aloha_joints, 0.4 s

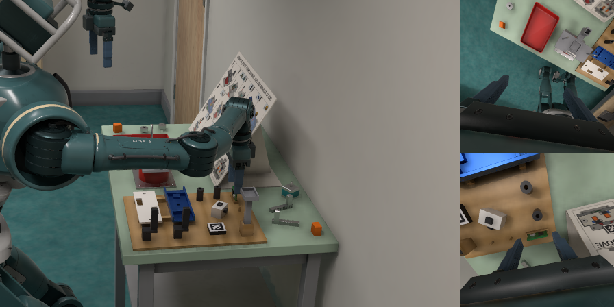R joints 83 12 -84 60 -99 90 -118, 576 -70 48, 1 0 -100, 26 97 0, 60. L joints 153 62 -119 115 -52 105 -130, 325 281 311, -1 0 -100, -1 -100 0, 110. Torso joints 324. Base. Camera -293 -1592 930, 44 80 -41, 89 -46 7
[2.674, 1.074, -2.071, 2.007, -0.916, 1.827, -2.262, 1.00, 1.452, 0.218, -1.468, 1.051, -1.724, 1.573, -2.052, 0.55, 0.324, 0.000, 0.000, 0.000]

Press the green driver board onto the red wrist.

[2.674, 1.074, -2.071, 2.007, -0.916, 1.827, -2.262, 1.00, 1.423, 0.216, -1.481, 1.047, -1.739, 1.540, -2.049, 0.55, 0.324, 0.000, 0.000, 0.000]
